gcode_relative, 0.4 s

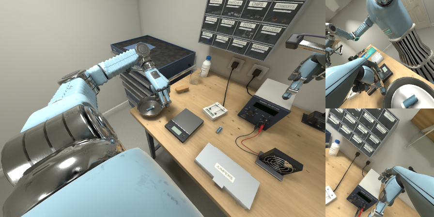R 598 -16 274, 0 0 -100, 100 0 0, 108, tips 16 23 126, 25 155 127, 7 155 127, -11 156 122, -28 156 103. L 359 353 94, 1 -3 -100, 11 99 -3, 31, tips 16 -64 127, 26 -111 127, 6 -112 128, -9 -63 70, -21 -61 60. Camera 100 58 484, 45 49 -75, 73 -68 0

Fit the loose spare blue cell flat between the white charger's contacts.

T1 G91 G1 X0.0 Y-0.1 Z0.0
T2 G91 G1 X42.6 Y-81.4 Z-0.5 A-0.4 B-1.7 C2.1 S29.3
T2 M100 (ring) 0.0 0.1 0.9
T2 M100 (little) 0.6 0.3 2.7
